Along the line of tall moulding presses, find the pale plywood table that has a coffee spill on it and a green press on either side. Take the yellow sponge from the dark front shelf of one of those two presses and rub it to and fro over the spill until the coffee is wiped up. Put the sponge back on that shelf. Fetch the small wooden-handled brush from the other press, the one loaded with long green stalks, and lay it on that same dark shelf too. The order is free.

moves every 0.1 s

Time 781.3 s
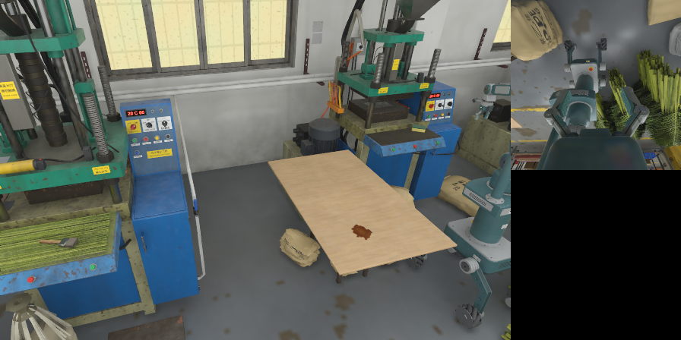C532 R869709750500600499596500527070

R501499499
B500502503
B498509511
R499498499 B496518522
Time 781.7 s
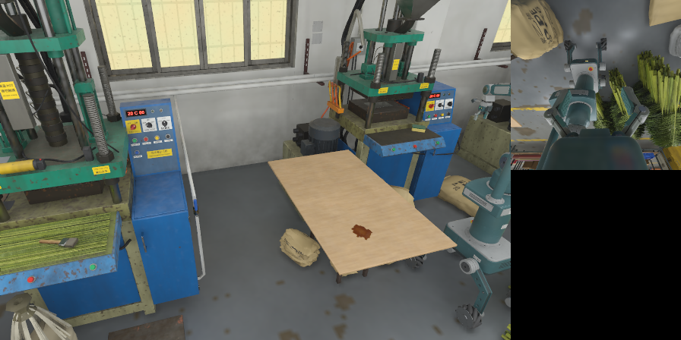C532 R866709750499600499596501529070

B494527533
B493535543
B491541552
B489547561
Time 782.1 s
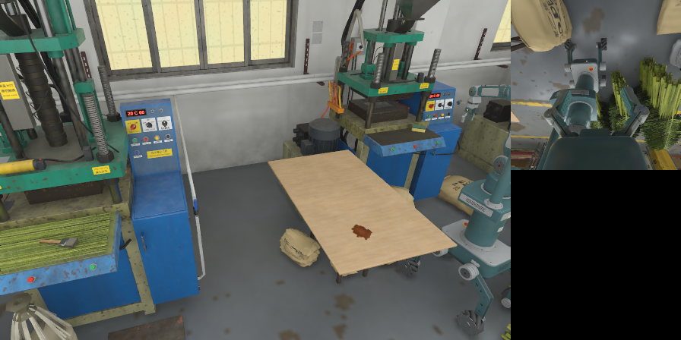C532 R836709740500600499591501542070

B488551568
B486555573
B485558576
B485560578
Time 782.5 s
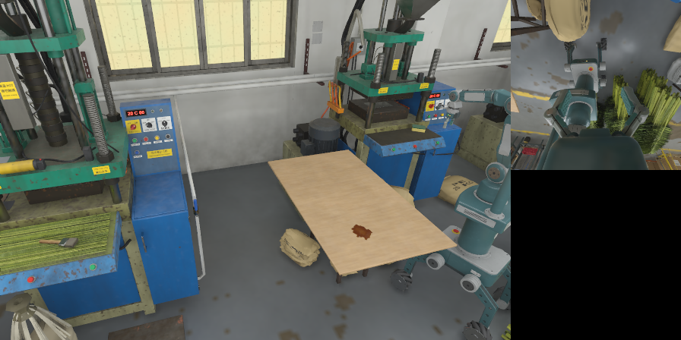C532 R794709718500600499579500562070

B485560579
B485559578
B485557575
B486554570
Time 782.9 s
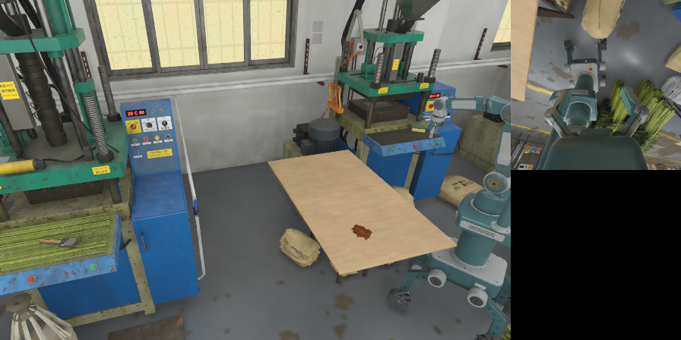C532 R756709684501600499562500578070

B488549564
B490544557
B492537549
B493530540
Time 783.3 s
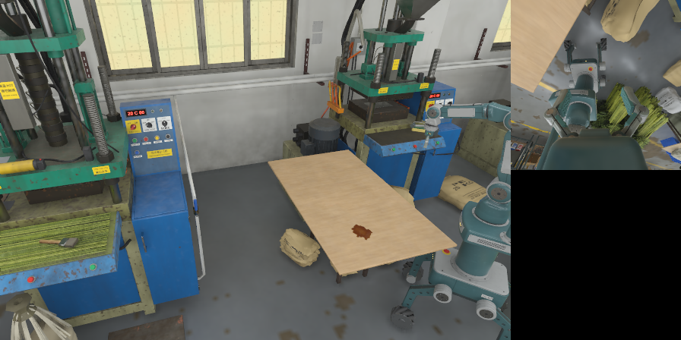C532 R735709656501600499549500587070

B495522530
B497514518
B500506507
hold
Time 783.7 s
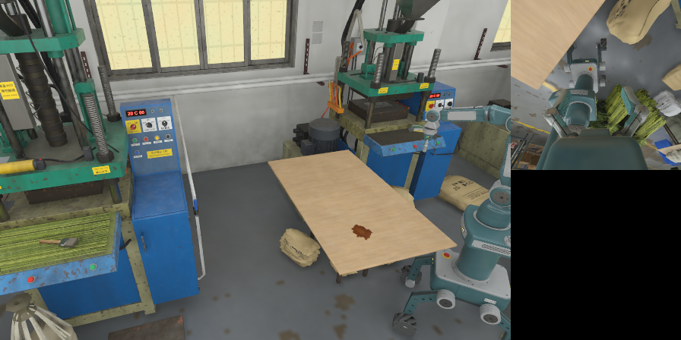C532 R730709647501600499545500590070

hold
hold
hold
hold
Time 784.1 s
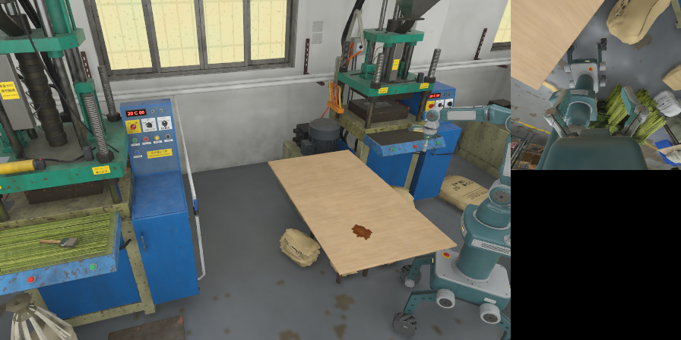C532 R730709648501600499545500589070

B500502503
B500508512
B500518524
B500528536
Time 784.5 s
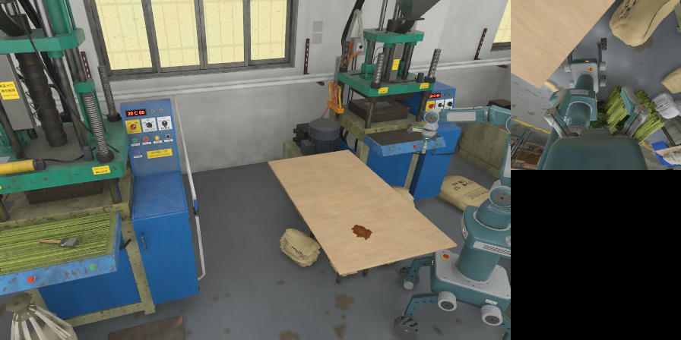C532 R726709643500600499541501591070

B500537548
B500544558
B500549565
B499552571
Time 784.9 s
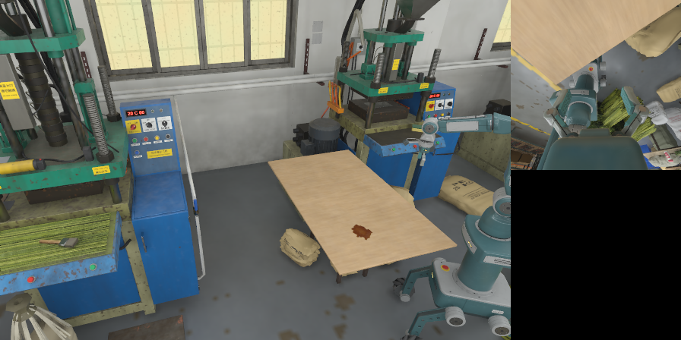C532 R705709605501600499523500597070

B498555575
B498556576
B498555574
B498552571
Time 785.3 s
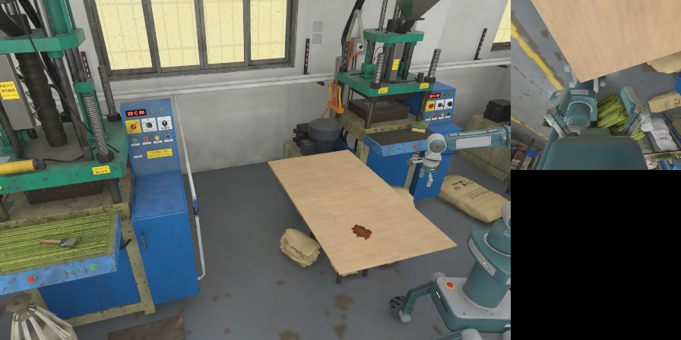C532 R692709559501600500500500600070

B499547566
B499542558
R501499503 B500535548
B500527537
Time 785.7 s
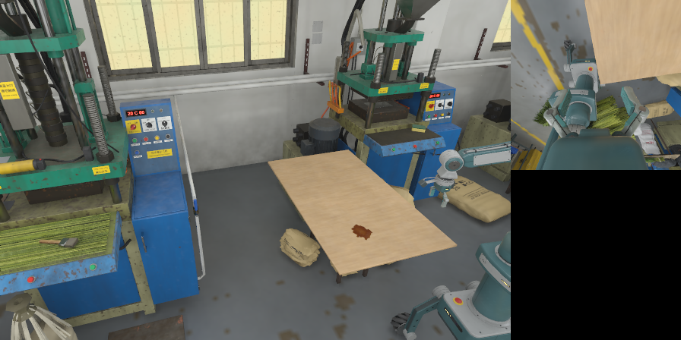C532 R689709527501600500485500599070

B500518525
B500509512
B503502504
B510501504
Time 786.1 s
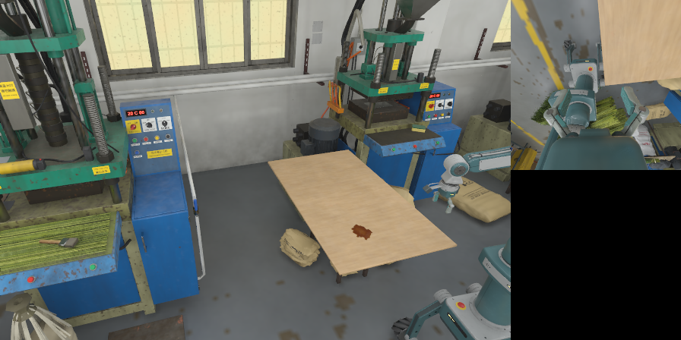C532 R688709517501600500480500598070

B519504508
B528508512
B536511515
B543513519
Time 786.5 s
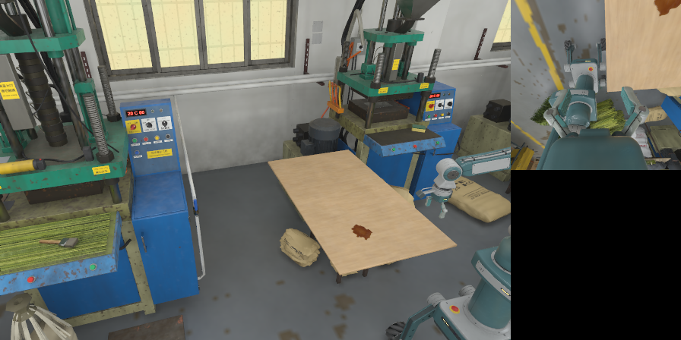C532 R676709508501600500477501597070

B549514522
B555515525
B560516527
B563517528
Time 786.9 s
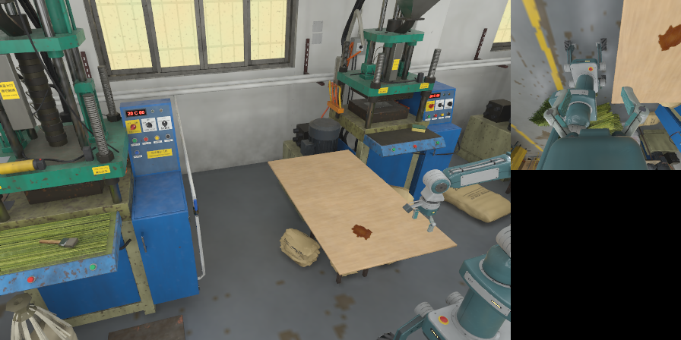C532 R656709489501600500470500595070

B565518529
B566518530
B566518531
B565518530
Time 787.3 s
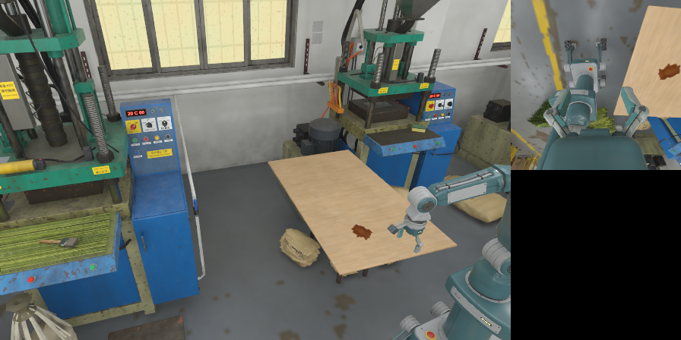C532 R629709460501600500460500592070

B564518529
B561517528
B556516526
B550514523
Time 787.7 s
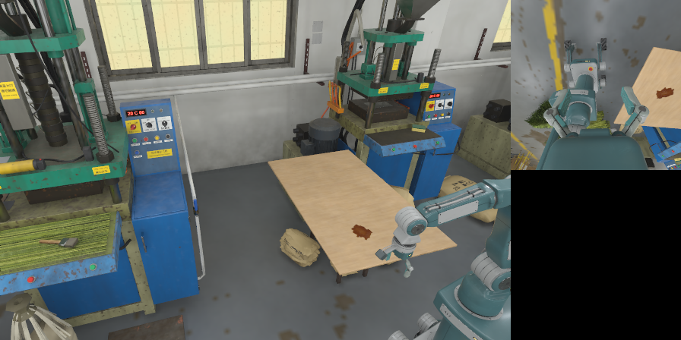C532 R610709434501600500453500588070

B543512520
B536509516
B529507513
B521505510
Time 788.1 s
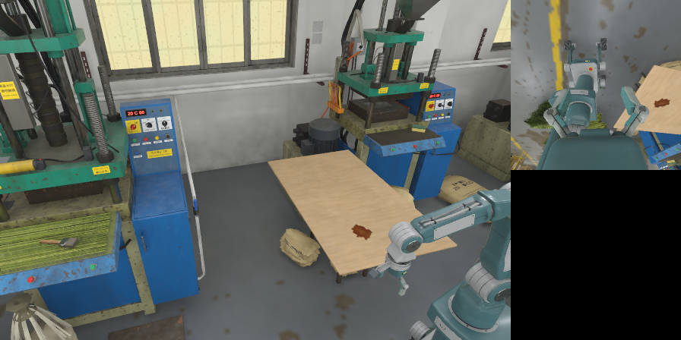C532 R600709419501600500449500586070

B513503506
hold
hold
hold
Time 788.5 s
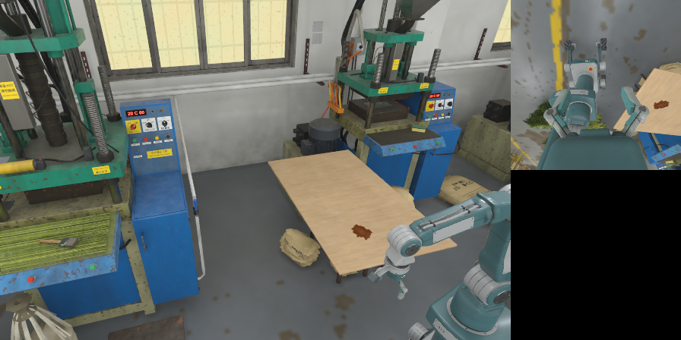C532 R598709416501600500448500586070

hold
hold
hold
B501499500
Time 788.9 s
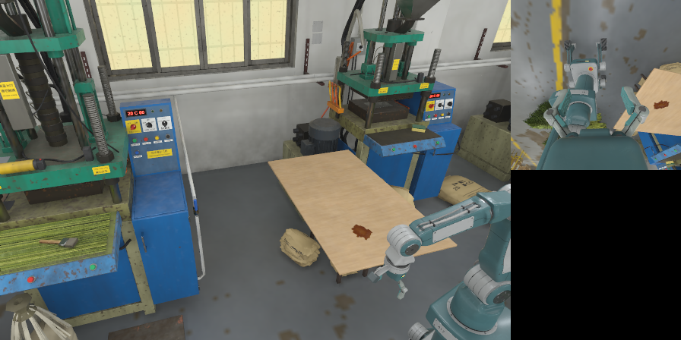C532 R598709416501600500448500586070

B505498498
B510497496
B514495495
B518493494
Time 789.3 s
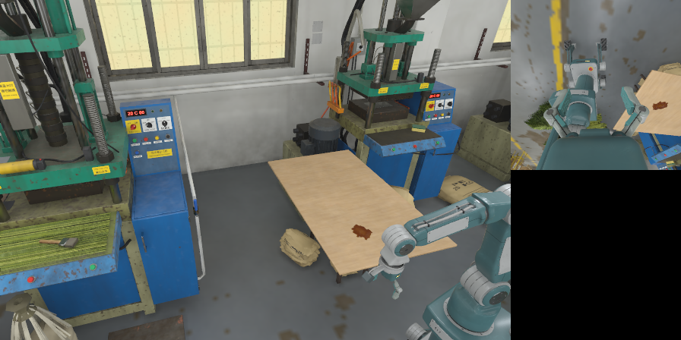C532 R593709416501600500449500586070

B523491492
B527489490
B531488489
B534486488
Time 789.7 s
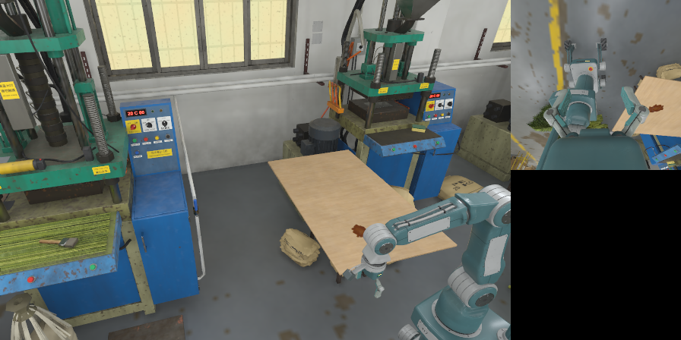C532 R579709418501600500452500588070

B538485486
B542483485
B546482484
B549481482
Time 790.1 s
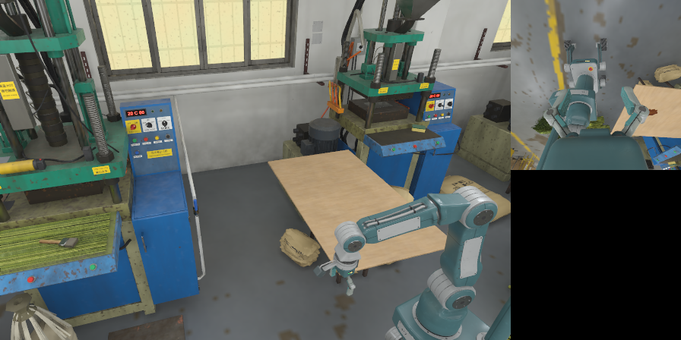C532 R561709420501600500456500590070

B552480481
B554478480
B557477479
B560476478
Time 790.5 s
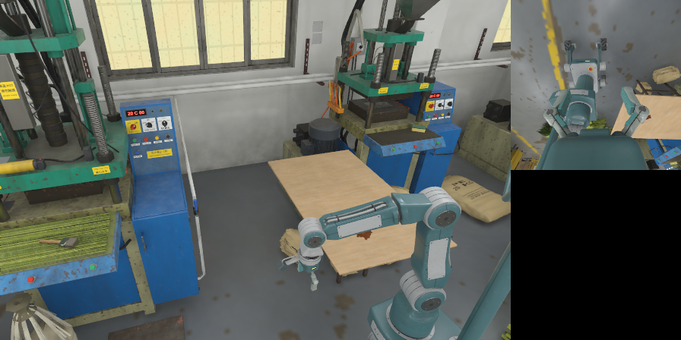C532 R535709425501600500461500592070

B562475478
B563474477
B565473476
B567473476
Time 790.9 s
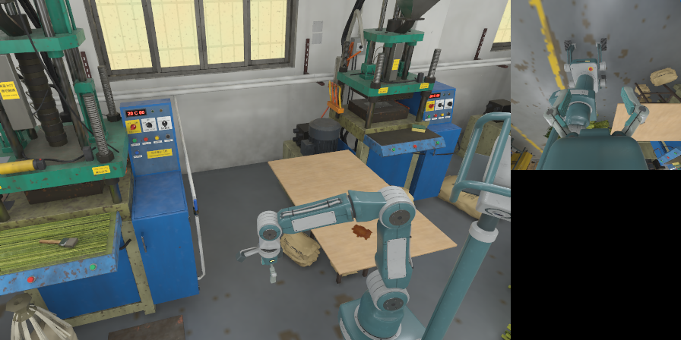C532 R501709434501600500469500595070

B568473476
B568472475
B569472474
B570472474
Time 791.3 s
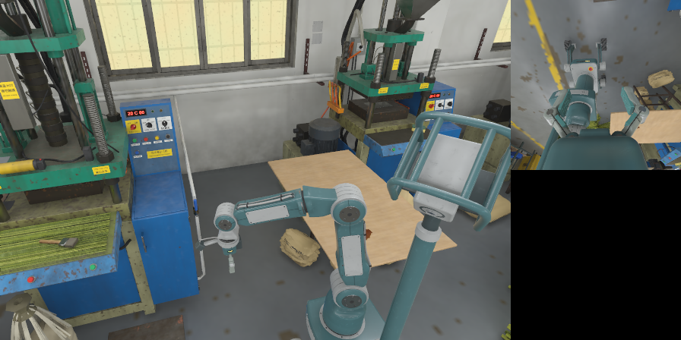C532 R469709444501600500476500597070

B570472475
B569472475
B568472475
B567472475
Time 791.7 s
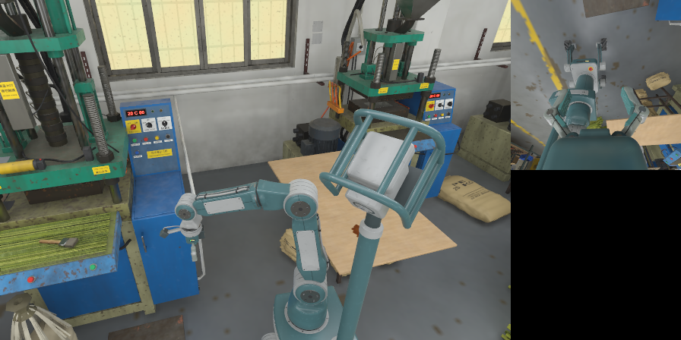C532 R437709458501600500483500599070

B567473476
B565474477
B564474477
B561475477
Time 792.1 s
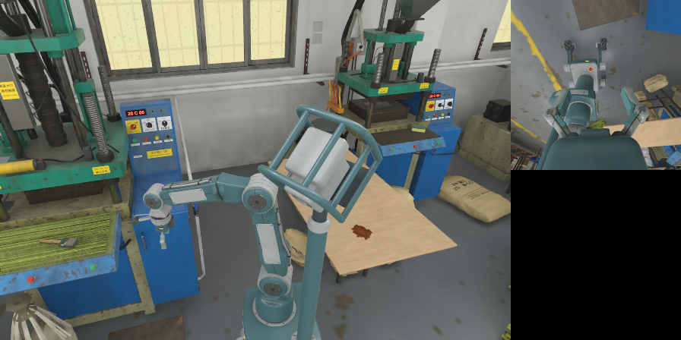C532 R409709473501600500491500600070

B560476478
B557477479
B555478480
B551480481
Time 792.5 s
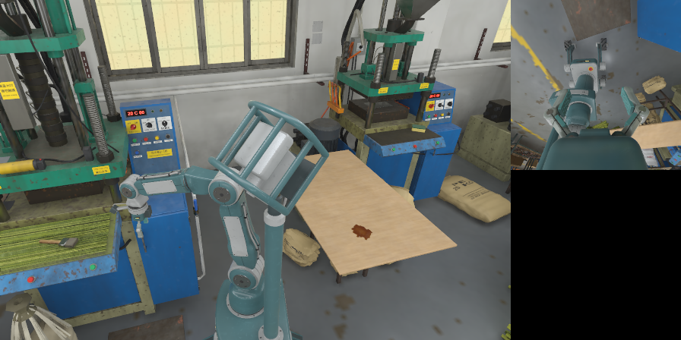C532 R385709487501600500497500600070

B548481483
B545482484
B542483485
B539485486
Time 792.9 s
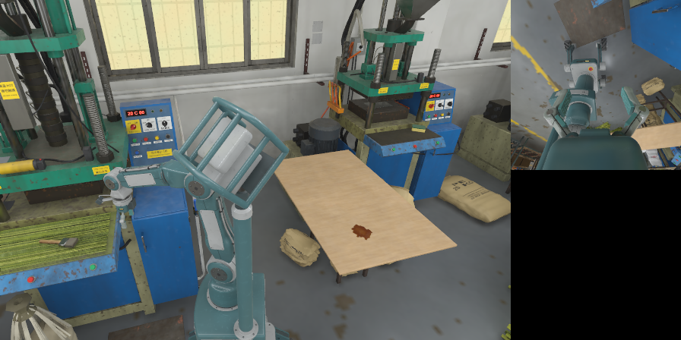C532 R367709500501600499502501600070

B535487487
B531486486
B527483486
B524485489
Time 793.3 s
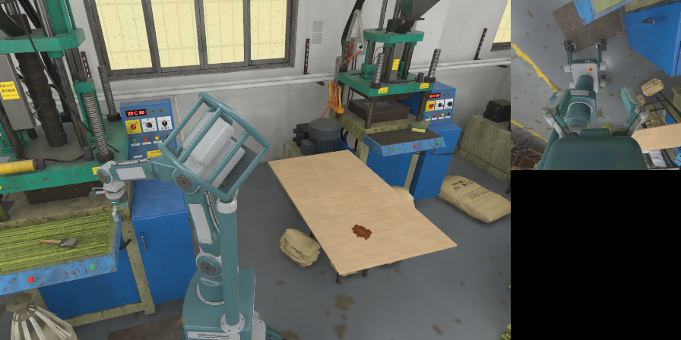C532 R357708510501600499505501600070

B520491495
B516499500
B512504502
B508506503
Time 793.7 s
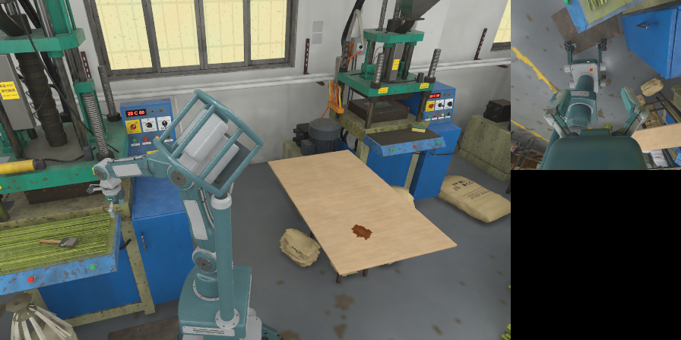C532 R353708512501600500507500600070

hold
hold
hold
hold
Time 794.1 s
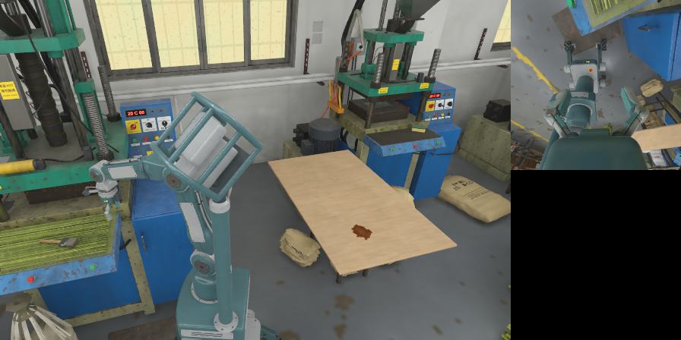C532 R350708511501600500506500600070

hold
hold
hold
hold
